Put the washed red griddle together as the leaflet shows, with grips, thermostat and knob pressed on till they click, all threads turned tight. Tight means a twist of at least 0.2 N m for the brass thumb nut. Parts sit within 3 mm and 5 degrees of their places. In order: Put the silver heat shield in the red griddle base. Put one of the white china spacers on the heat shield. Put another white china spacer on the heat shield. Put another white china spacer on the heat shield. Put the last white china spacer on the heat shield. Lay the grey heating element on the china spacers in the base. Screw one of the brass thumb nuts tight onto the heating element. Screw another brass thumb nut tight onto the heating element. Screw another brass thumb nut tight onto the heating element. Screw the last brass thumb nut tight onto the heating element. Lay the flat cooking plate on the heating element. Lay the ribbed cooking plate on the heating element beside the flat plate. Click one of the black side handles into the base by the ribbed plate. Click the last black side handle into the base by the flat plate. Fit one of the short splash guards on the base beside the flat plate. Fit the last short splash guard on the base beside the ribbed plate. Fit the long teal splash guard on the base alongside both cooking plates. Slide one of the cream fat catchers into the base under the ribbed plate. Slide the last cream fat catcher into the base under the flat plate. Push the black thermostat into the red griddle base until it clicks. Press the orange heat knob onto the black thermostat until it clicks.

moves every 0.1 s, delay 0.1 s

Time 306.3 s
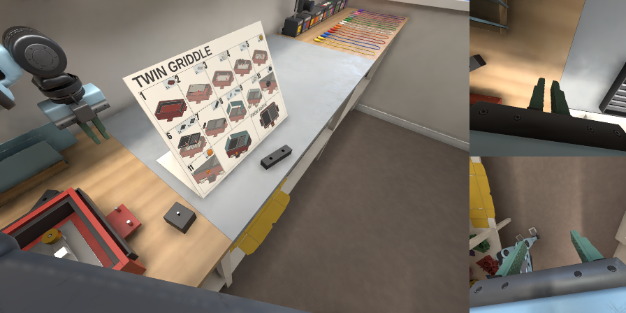C550 R621583250500600500590500457080e638548178 L411591339500600500564500577013e368538276 E510550

L510499512500500500511
L520498524
L530498531
L536498534
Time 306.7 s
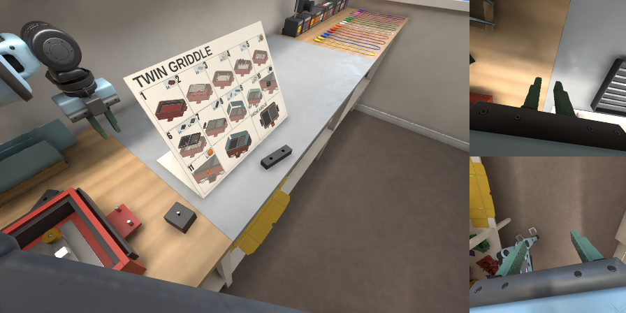C550 R621583250500600500590500457080e638548178 L417590346500600500564500577024e372537282 E510550

L538498536
L537498537e542493532
L535497538e545493530
L532495536
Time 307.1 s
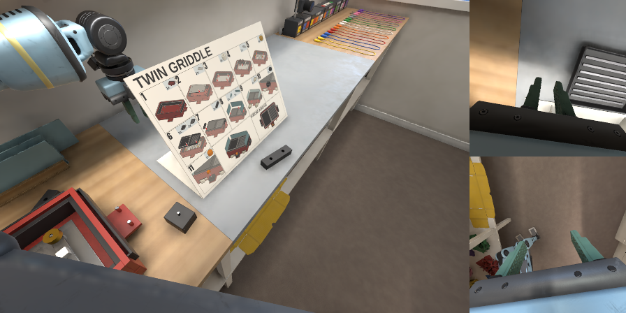C550 R621584250500600500590500457080e638548178 L433590363500600499564500577024e389536297 E510550

L527496527
L521494518501499500500
L511497509
hold
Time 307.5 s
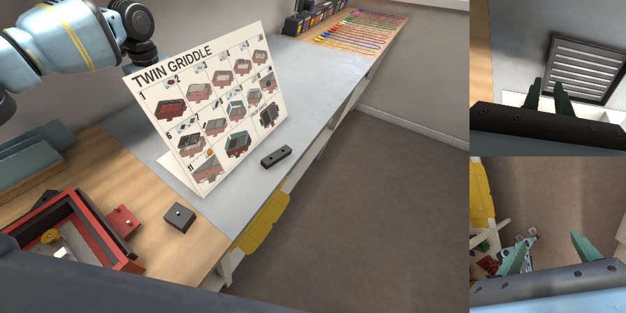C550 R621583250500600500590500457080e638548178 L443587373500600500564500577024e405534306 E510550

hold
hold
L498511499500500501500
L496521499499500501500
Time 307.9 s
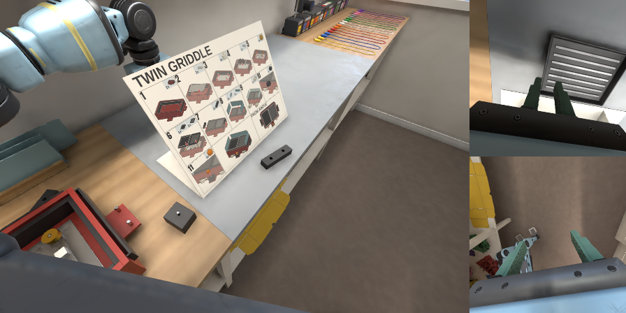C550 R621583250500600500590500457080e638548178 L444588373500600500564500577024e407534306 E510550

L494525499498499501500
L495524499
L497521499499500501500
L499518499
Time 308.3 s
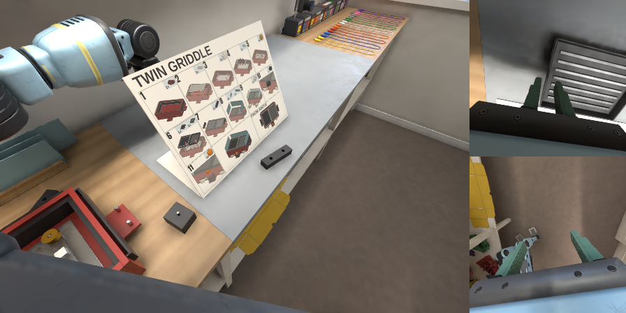C550 R621583250500600500590500457080e638548178 L442597373499600498563502578024e406539306 E510550

L500515500
L500513500
L500508500
hold
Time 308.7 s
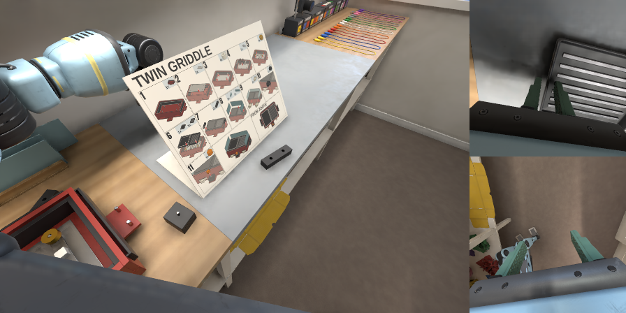C550 R621583250500600500590500457080e638548178 L442604373498600497563503577024e407543307 E510550

hold
L500500500500500500476
hold
hold
hold
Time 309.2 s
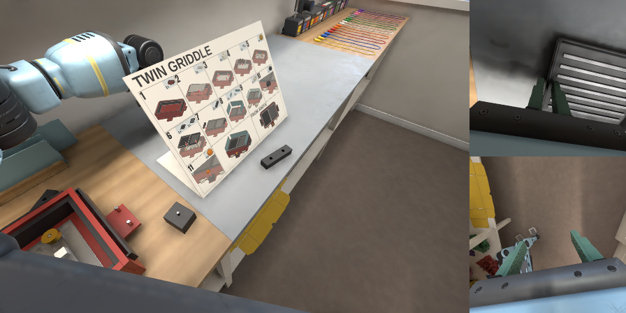C550 R621583250500600500590500457080e638548178 L442605373498600498563503577008e407543307 E510550

hold
hold
L500487500e501490500
L499474499500499500500
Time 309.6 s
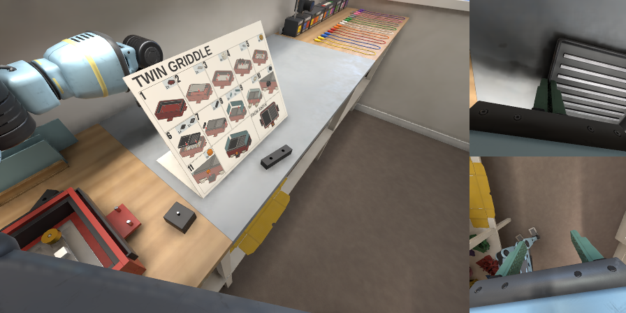C550 R621583250500600500590500457080e638548178 L442605373498600498563502578004e406543306 E510550

L496467496501496500500
L491468489502492499500
L481473477502487499500
L472480467502484499500
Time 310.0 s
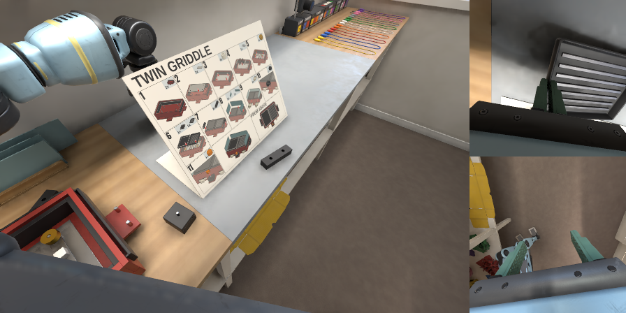C550 R621583250500600500590500457080e638548178 L439593370497600497558504581005e403537305 E510550

L469487460501483499500e450494468
L470490457501483499500e454495467
L473493454501483499500e456498464
L477496452502482499500e460502462
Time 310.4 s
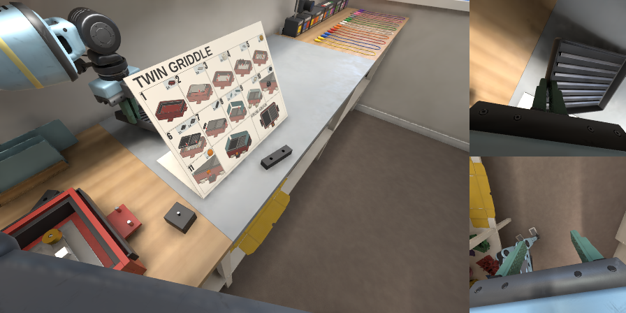C550 R622583250500600500590500457080e638548178 L427588354498600497536504593007e384535293 E510550

L485499452502482499500e466504464
L494501452501482499500e473505467
L505505452501483499500e479505473
L512506455501484499500
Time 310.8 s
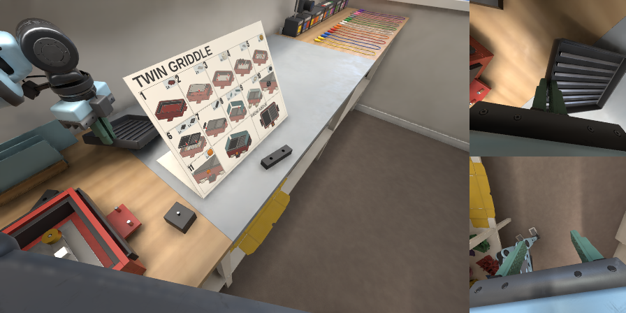C550 R622583250500600500590500457080e638548178 L420588332499600497509503600006e369536278 E510550

L514506463501488499500
L512504475501492500500
L507502487501496500500
L503500496
